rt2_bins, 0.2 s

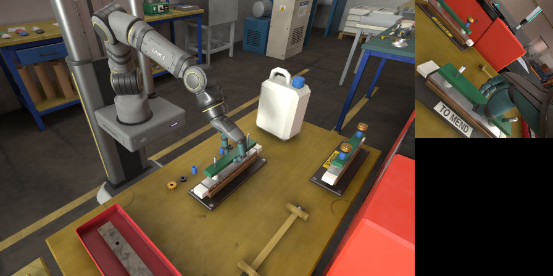R 586 -10 84, 0 1 -100, 100 -1 0, 20, tips 12 22 104, 20 55 105, 6 55 104. Base. Camera 876 -404 497, -56 58 -59, 72 70 0

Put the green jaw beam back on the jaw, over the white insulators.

0 128 128 124 128 128 128 238 128 128 128 128 128 128 128 128 128 128 128 128
